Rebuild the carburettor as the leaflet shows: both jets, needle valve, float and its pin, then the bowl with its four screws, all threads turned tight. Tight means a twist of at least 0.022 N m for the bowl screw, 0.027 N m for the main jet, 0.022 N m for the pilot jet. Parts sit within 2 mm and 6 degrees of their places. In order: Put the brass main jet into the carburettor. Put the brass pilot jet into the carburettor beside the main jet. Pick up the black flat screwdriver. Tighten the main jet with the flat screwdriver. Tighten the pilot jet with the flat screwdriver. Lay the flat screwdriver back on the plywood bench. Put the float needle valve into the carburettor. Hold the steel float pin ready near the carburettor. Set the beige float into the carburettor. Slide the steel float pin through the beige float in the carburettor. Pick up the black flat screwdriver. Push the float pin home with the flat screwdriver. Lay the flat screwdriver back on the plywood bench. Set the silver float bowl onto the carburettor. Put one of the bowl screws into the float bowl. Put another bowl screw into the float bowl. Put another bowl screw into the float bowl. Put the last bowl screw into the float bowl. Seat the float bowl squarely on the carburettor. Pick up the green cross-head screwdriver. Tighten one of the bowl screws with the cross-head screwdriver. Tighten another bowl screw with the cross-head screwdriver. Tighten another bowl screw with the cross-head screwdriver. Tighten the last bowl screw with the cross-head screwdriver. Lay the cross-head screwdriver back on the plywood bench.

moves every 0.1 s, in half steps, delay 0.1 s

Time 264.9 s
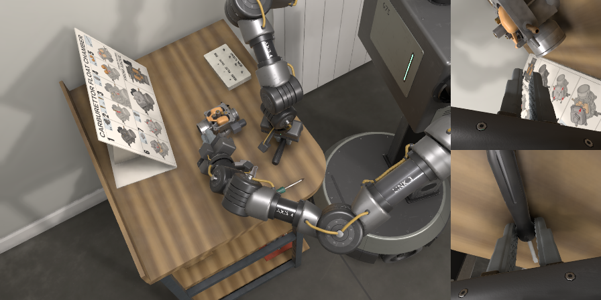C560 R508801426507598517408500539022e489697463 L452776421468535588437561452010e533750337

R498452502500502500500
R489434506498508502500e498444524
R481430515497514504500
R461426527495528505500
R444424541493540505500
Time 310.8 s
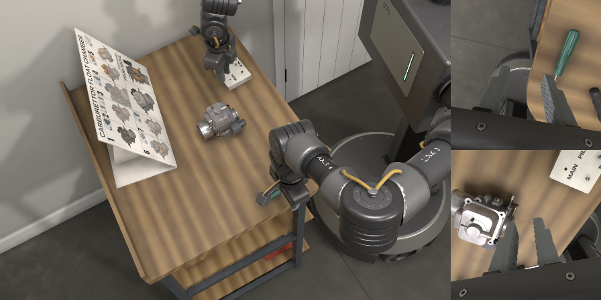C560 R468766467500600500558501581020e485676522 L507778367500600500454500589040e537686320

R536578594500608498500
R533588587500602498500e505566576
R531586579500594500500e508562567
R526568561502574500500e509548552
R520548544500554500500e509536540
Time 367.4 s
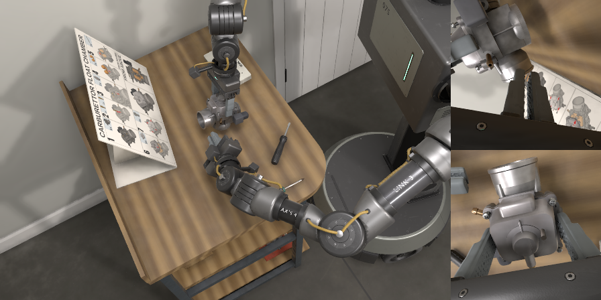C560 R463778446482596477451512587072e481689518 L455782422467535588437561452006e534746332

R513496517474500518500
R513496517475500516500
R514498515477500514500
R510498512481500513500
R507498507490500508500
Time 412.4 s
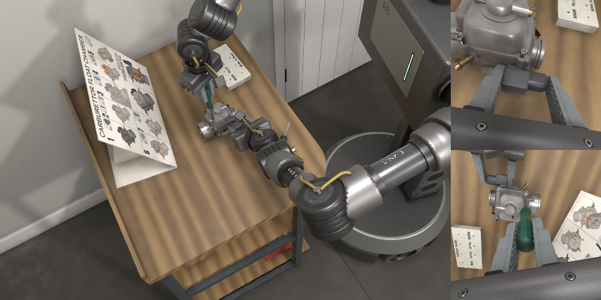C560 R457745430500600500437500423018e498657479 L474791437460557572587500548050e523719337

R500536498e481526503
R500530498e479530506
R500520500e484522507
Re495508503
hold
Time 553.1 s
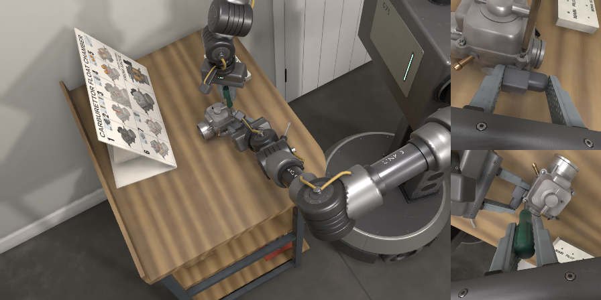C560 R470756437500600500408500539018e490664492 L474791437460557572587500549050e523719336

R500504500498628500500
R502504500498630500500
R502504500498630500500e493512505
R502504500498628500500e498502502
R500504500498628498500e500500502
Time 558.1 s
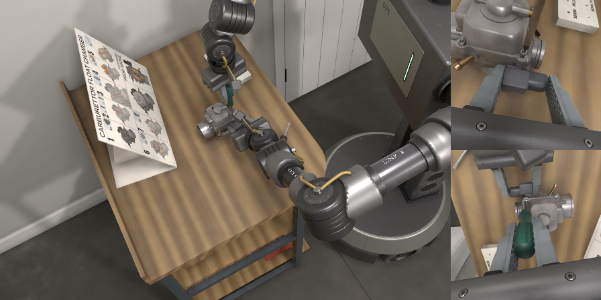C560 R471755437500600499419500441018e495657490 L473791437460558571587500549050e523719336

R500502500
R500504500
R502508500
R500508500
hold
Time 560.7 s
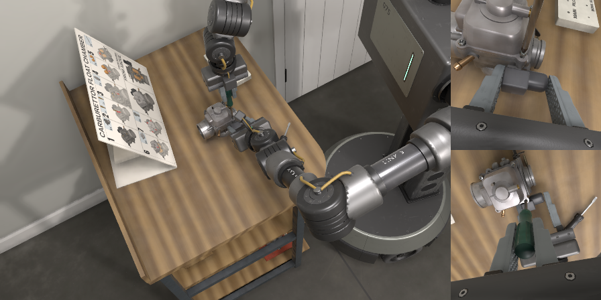C560 R471756437499600500598501518018e488669494 L474791437460558571587500549050e523719336

R500504500498628500500e498502502
R502502500498628500500
R502502498498620500500
R500502498498580498500e493516503
hold
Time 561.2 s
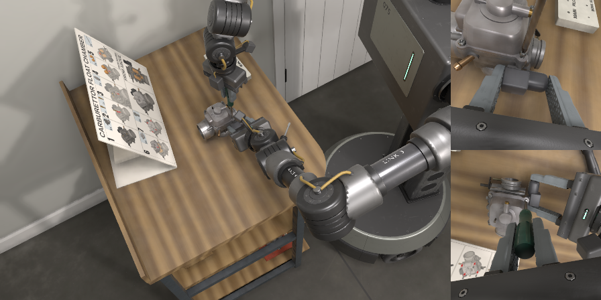C560 R471756437499600500571501430018e487671494 L474791437460558571587500549050e523719337

R500502500498506500500
hold
R500496500
R500490498
R500488498e500502502
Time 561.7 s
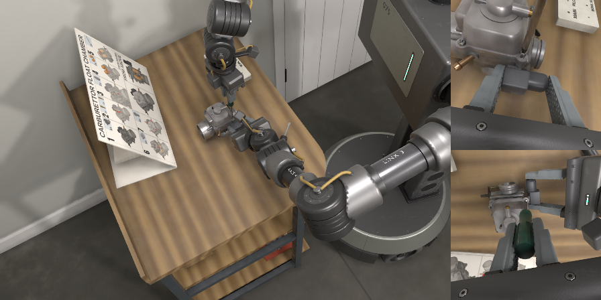C560 R471756437500600500559500419018e486671495 L474791437460558571587500549050e523719336

R502492500500492500500
R502496502500452500500
R500498500500408500500
R500498500502380500500e511476494
R500500500502374500500
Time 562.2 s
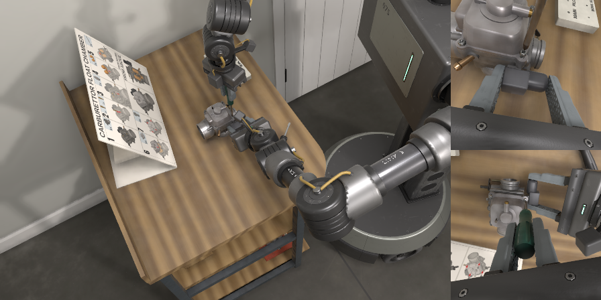C560 R471755437500600499580500440018e487670495 L474791437460558571587500549050e523719336

R500498500500374500500
R500500500500374500500e513476494
R500500500500372502500
R502500500500374502500
R500498500500372500500e516474493
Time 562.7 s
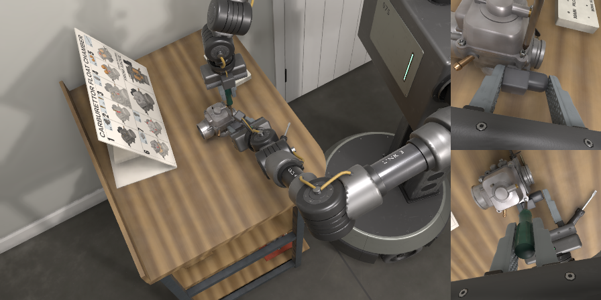C560 R471755437500600500586500551018e490663493 L474791437460558571587500549050e523719337

R500498502500374500500
R500498500500374500500
R500500500500372502500
R500500500500372502500
R500500500500372500500e509488496
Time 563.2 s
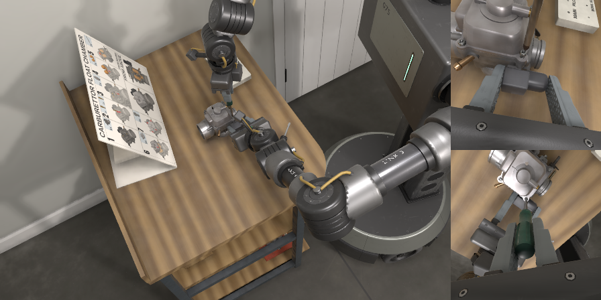C560 R471755437499600500497500600018e494658491 L474791437460558571587500549050e523719337

R502500500500374500500e500500500
R500498500500374500500e498502502
R500498500500374500500e498502502
R500498500500374500500
R500500500500374502500e500500500
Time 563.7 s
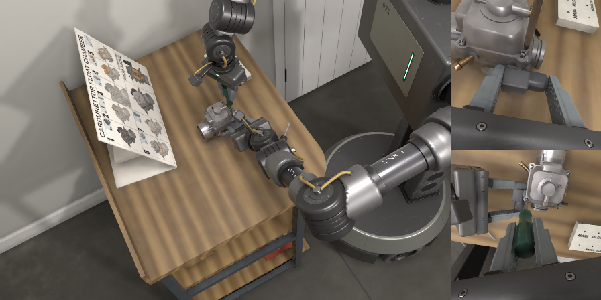C560 R471755437500600500411500545018e494658490 L474791437460558571587500549050e523719336

R500500500500374502500e500500500
R500500500500374500500e498504502
R500500502502380500500e500502500
R500498500500418500500
hold
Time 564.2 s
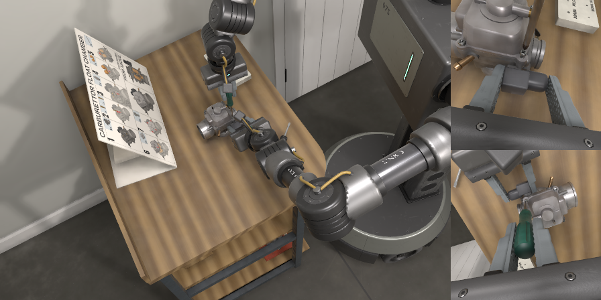C560 R471755437500600500415499447018e494658491 L474791437460558571587500549050e523719336

R500500500500494500500
hold
R502502500
R502502500
R500506500
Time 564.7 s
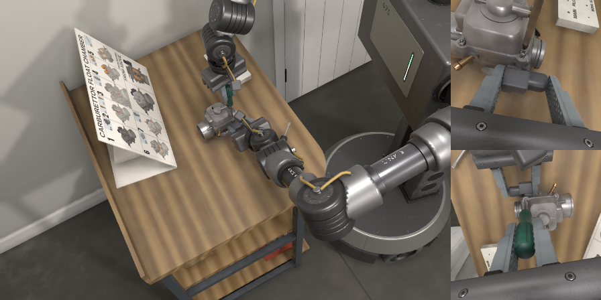C560 R471755437500600500419500441018e494658490 L474791437460558571587500549050e523719336

R500510500
hold
hold
hold
R500502500500546500500
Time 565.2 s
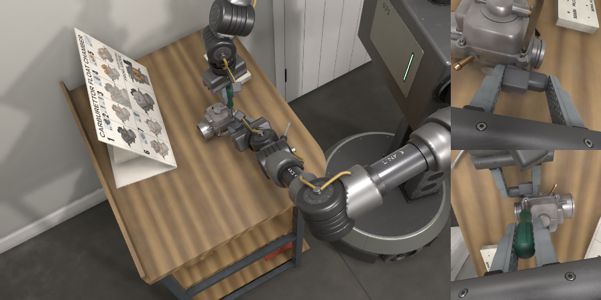C560 R471756437499600500419499441018e494659490 L474791437460558571587500549050e523719336

R500502500498594498500
R500502500498624498500
R500504500498626500500
R502502500500626500500
R502502500500626500500e486522508
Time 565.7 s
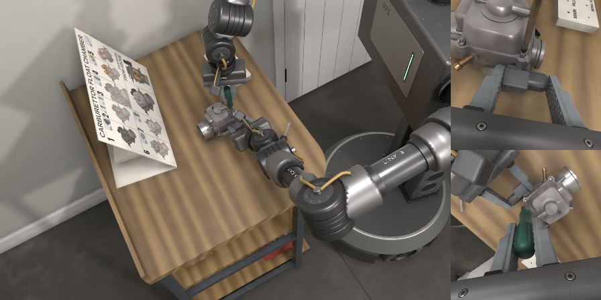C560 R471756437499600500402499518018e490664493 L474791437460557572587500549050e523719336

R500502500498630498500
R500502500498630498500
R502502500498628498500
R502502500498628500500e493512503
R502502500498628500500e500500502
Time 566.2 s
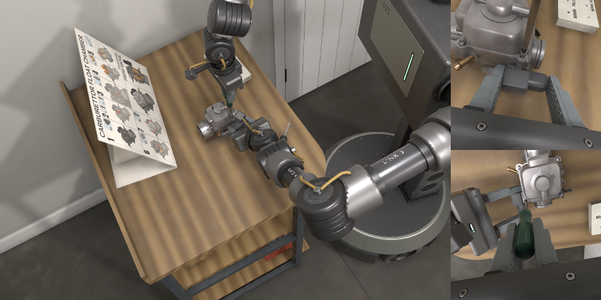C560 R471757437500600500459500591018e487669494 L474791437460558572587500549050e523719336

R502502500500628498500
R502502498500626498500e500502498
R500502500498626498500
R502502500498626498500e502496498
R502502500498626498500
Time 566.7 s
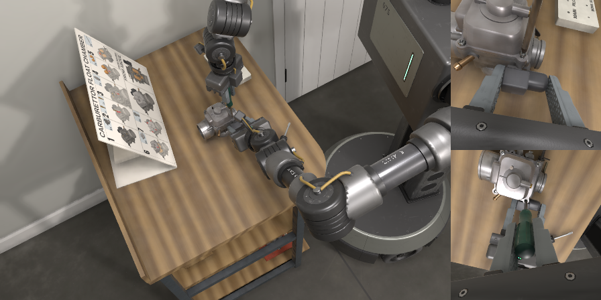C560 R471757437499600500569501572018e487670495 L474791437460557572587500549050e523719336

R502502498500626498500e503494496
R502502498500628498500e499502496
R500502498498626498500e502494498
R502502500498626498500e500502502
R500502500498628498500
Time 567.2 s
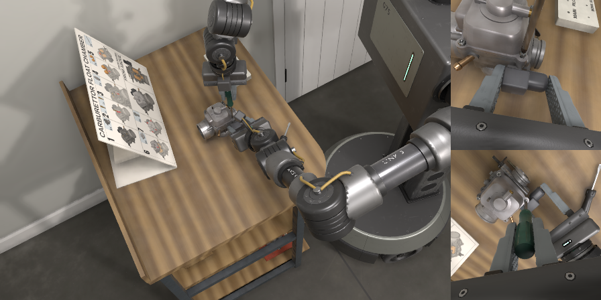C560 R471757437499600500597501475018e488669494 L474791437460557572587500549050e523719336

R502502498498620500500e498504502
R500502498498580500500
hold
hold
R500500500498500498500
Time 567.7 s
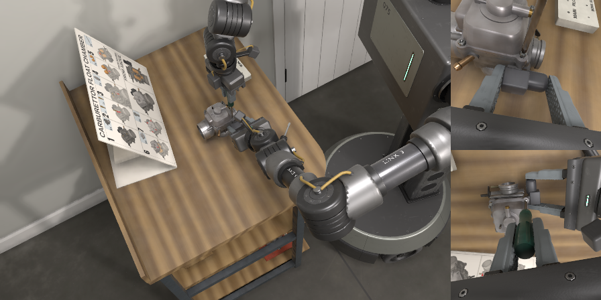C560 R471757437499600500559501420018e487669494 L474791437460557572587500549050e523719336

R500496500
R500490500
R502488498
R502490500500492500500
R500494500500452500500e509482496
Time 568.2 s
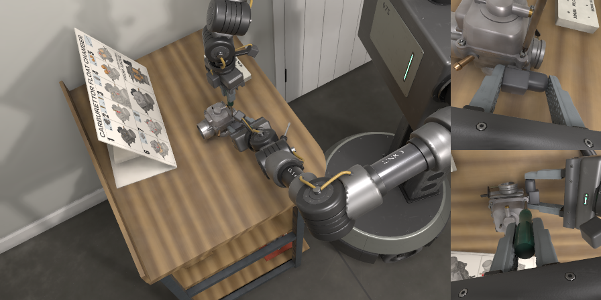C560 R471755437500600499559499420018e488668495 L474791437460558571587500549050e523719337

R500498500500408500500
R500500500502382502500
R500500500502374502500
R500498500500374500500
R500498502500374500500
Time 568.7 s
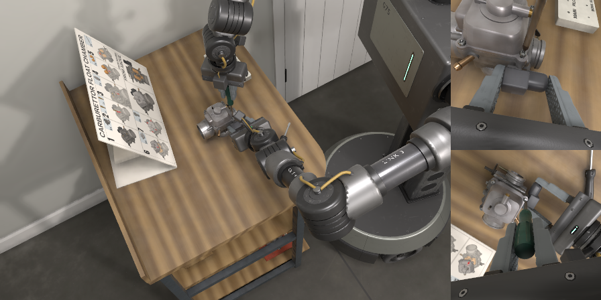C560 R471755437500600500599500489018e490664493 L474791437460558571587500549050e523719337

R500498502500374502500
R500500500500374502500e516476491
R500500500500374500500
R500500500500374500500
R500498500500374500500e507490495
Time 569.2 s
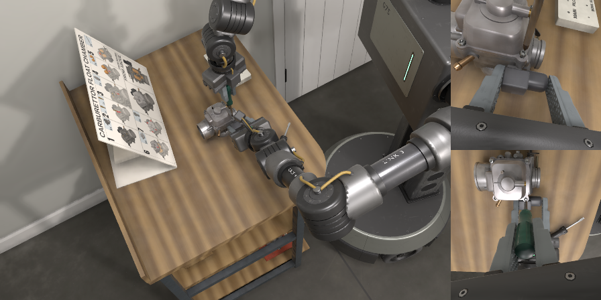C560 R471755437500600500558500582018e494659491 L474791437460558571587500549050e523719337

R502498500500372502500
R500500500500374502500e500500498
R500500500500372502500
R500500500502372500500e498504500
R500498500502372500500e498504502
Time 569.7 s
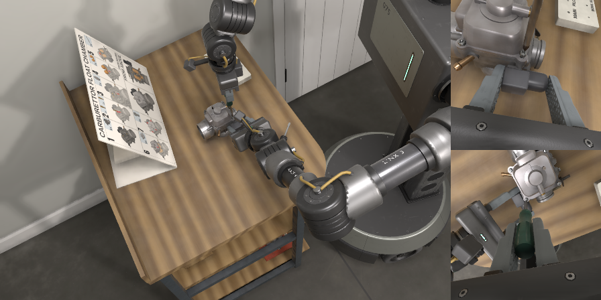C560 R471755437500600499466500594018e494658491 L474791437460558571587500549050e523719337

R500500500500372500500
R500500500500374500500e500500502
R502498500500374500500
R500498500500374500500e500498498
R500498500500372500500e498502502
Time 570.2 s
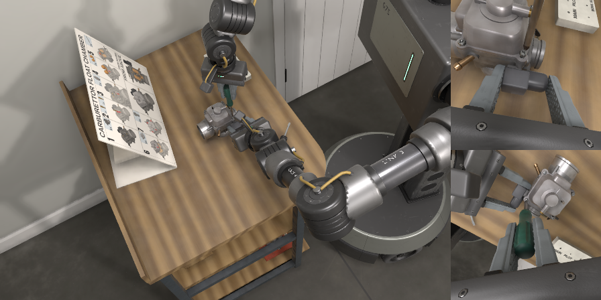C560 R471755437500600500400500504018e495657490 L474791437460558571587500549050e523719337

R500500500500382500500
R500500502500420500500
hold
R502500498
R500502500500500500500
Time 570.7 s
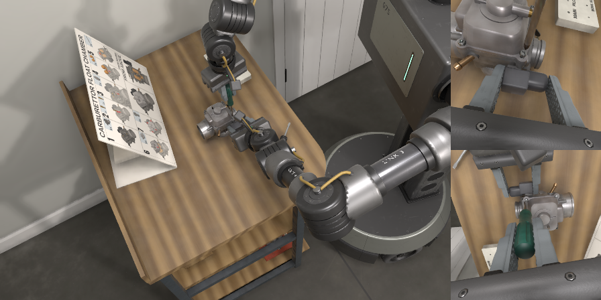C560 R471755437500600500419500441018e495657490 L474791437460558571587500549050e523719337

R500502500
R500502500
R500506500
R500508500
R500506500
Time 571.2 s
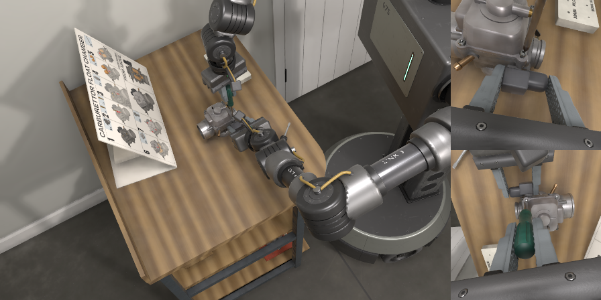C560 R471756437500600500419500441018e494658490 L474791437460558571587500549050e523719337

hold
hold
R500496500
R500490500
hold
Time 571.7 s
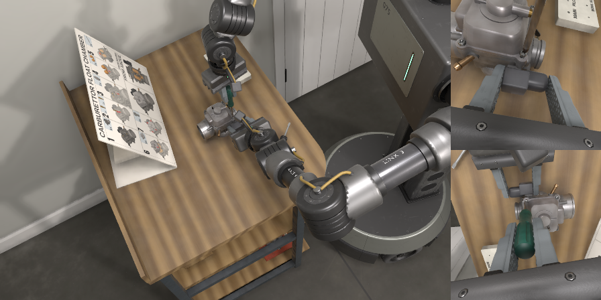C560 R471756437500600500419500441018e494658490 L474791437460558571587500549050e523719337

hold
hold
R500500500
R500502500
R500504500
R500506500
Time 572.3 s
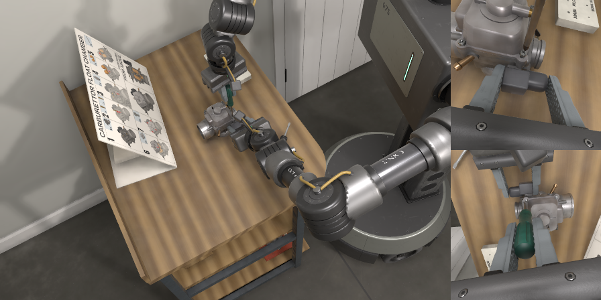C560 R471755437500600500419500441018e495657490 L474791437460558571587500549050e523719337

R500508500
hold
hold
R500496502
R500490502
hold
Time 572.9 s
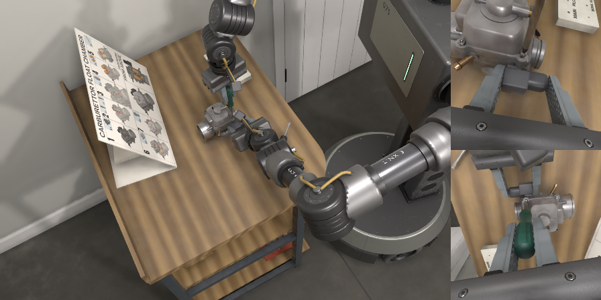C560 R471755437500600500419500441018e494657490 L474791437460558571587500549050e523719337

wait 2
R500500500
R500502500
R500504500
R500506500
R500508500
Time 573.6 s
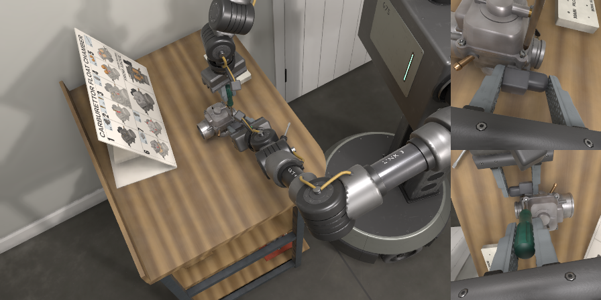C560 R471755437500600500419500441018e494658490 L474791437460558571587500549050e523719337

hold
hold
hold
R502502500500546500500
R502502498500594500500
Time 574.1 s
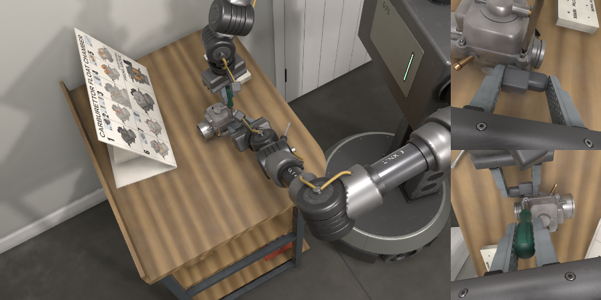C560 R471756437500600500419500442018e494658490 L474791437460558571587500549050e523719337

R502502498500624500500
R502502500498626500500
R502502500498626498500
R500502500498626498500
R502502500498628498500
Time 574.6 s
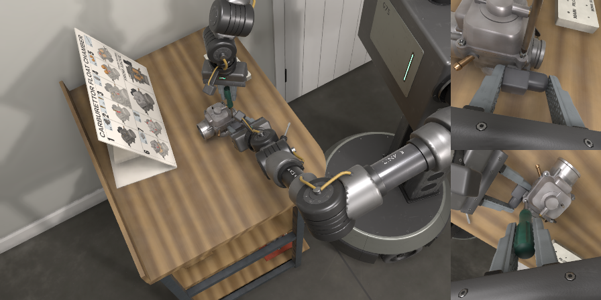C560 R471757437499600500408499539018e489665493 L474791437460558571587500549050e523719336

R502502500498626500500
R502502500498626498500e489522506
R502502500498626498500
R502502498500628498500e498504498
R502502498500626498500e500498498
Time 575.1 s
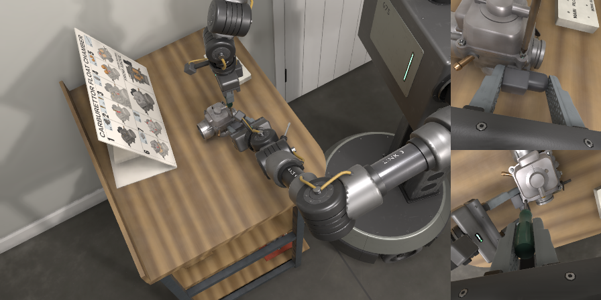C560 R471757437499600500491500600018e487670495 L474791437460557572587500549050e523719336

R502502500498626498500e503494496
R502502500498628498500
R502502500498628498500e500500500
R500500498498626498500
R502500498498628498500e502496498
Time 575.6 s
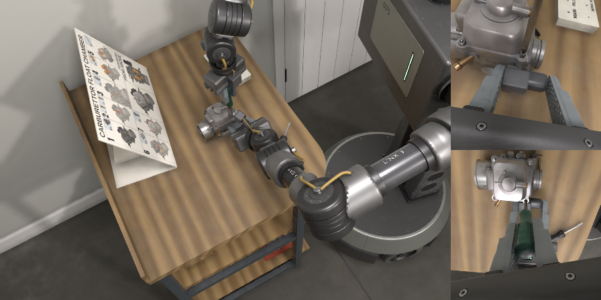C560 R471757437499600500582501557018e487669494 L474791437460558571587500549050e523719336

R502500498498628498500e500502500
R502500498498626498500e502498500
R502500498498626498500e500500500
R500500498498626498500
R500500498498620498500
